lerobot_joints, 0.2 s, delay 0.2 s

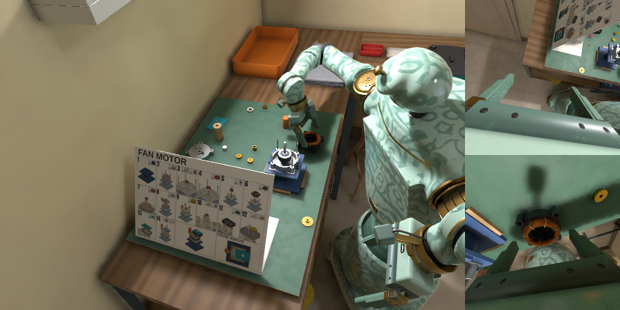R joints 78 83 -60 140 -102 112 62, 296 -272 899, -31 26 -91, -66 -75 0, 102. L joints 140 83 -75 122 -108 124 -25, 401 340 1135, 43 -26 -86, -50 -87 1, 110. Torso joints 202. Base. Camera 621 569 1728, -2 -70 -72, -98 14 -11
{"right_j1.pos": 78.2, "right_j2.pos": 82.8, "right_j3.pos": -59.6, "right_j4.pos": 139.6, "right_j5.pos": -102.0, "right_j6.pos": 112.3, "right_j7.pos": 61.9, "right_grip.pos": 93, "left_j1.pos": 140.4, "left_j2.pos": 83.2, "left_j3.pos": -74.8, "left_j4.pos": 121.6, "left_j5.pos": -107.8, "left_j6.pos": 124.0, "left_j7.pos": -25.5, "left_grip.pos": 100, "t1.pos": 202.0, "forward.pos": 0.0, "left.pos": 0.0, "turn_left.pos": 0.0}

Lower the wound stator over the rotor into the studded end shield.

{"right_j1.pos": 74.0, "right_j2.pos": 83.0, "right_j3.pos": -62.3, "right_j4.pos": 139.5, "right_j5.pos": -104.9, "right_j6.pos": 107.0, "right_j7.pos": 62.5, "right_grip.pos": 93, "left_j1.pos": 140.4, "left_j2.pos": 83.2, "left_j3.pos": -74.8, "left_j4.pos": 121.6, "left_j5.pos": -107.8, "left_j6.pos": 124.0, "left_j7.pos": -25.5, "left_grip.pos": 100, "t1.pos": 202.0, "forward.pos": 0.1, "left.pos": 0.0, "turn_left.pos": 0.0}
